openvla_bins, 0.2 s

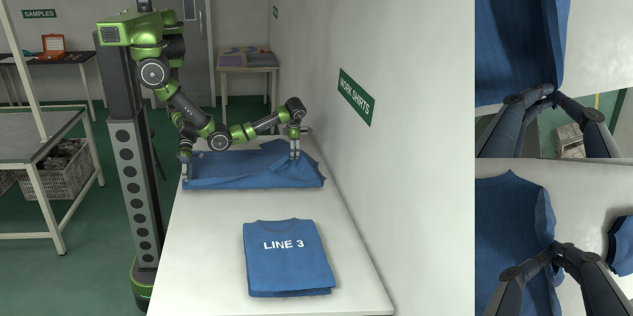R 258 -8 1561, 7 97 24, 2 24 -97, 0, tips 0 -8 145, 12 3 146, -12 4 146. L -234 98 1602, 1 97 22, -11 22 -97, 0, tips 0 5 145, 12 -8 147, -12 -7 146. Base. Camera 927, -3 -87 -49

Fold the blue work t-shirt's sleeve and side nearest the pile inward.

128 127 145 124 128 128 0 128 128 128 128 128 128 128 128 128 127 125 133 123 126 127 0 128 128 128 128 128 128 128 128 128 128 128 128
